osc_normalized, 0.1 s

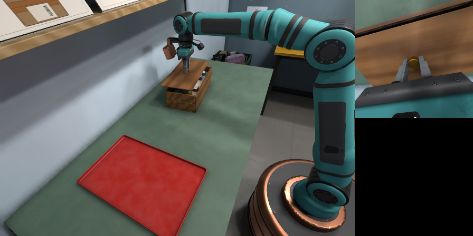R 733 -372 154, 0 0 -100, 18 98 0, 27. Base. Camera 574 490 584, 20 -72 -66, -98 -20 -7

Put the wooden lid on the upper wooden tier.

[0.000, 0.000, -0.016, 0.000, 0.000, 0.000, 0.99, 0.000, 0.000, 0.000]
